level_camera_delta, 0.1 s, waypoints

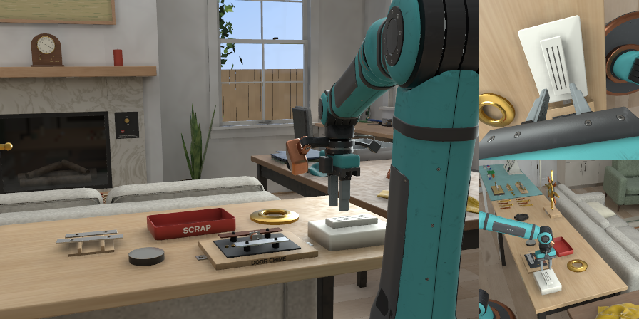R 229 282 1130, 0 100 0, 31 0 -95, 40. Camera 374, 0 15 99, 100 2 0

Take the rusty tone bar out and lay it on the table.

R456503492500500501499
